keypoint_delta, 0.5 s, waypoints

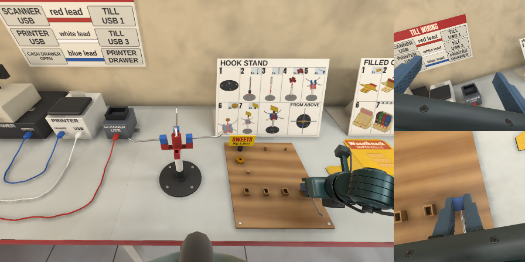R 323 490 302, 1 84 54, 100 0 -1, 15. L -362 95 275, 18 7 98, 88 44 -19, 110. Base. Head 0 42. Camera 541, 0 67 74, 100 0 0

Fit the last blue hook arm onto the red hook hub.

R442431504515501500486500501 L500500500 B500500500 E501500
